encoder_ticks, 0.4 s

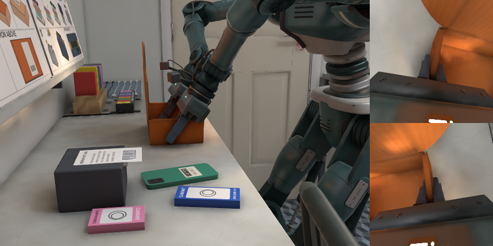R joints 83 31 -117 111 -149 68 -78, 487 -113 22, 60 -2 -80, 0 -100 2, 10. L joints 91 25 -126 109 36 -60 108, 493 98 22, 58 -2 -81, -3 -100 1, 9. Torso joints 394. Base. Camera 612 1005 302, -17 -95 -26, -98 18 -3
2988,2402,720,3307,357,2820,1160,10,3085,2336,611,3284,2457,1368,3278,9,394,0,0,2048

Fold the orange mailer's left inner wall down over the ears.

2986,2412,715,3308,354,2795,1147,0,3019,2335,633,3247,2409,1353,3279,4,395,0,0,2048
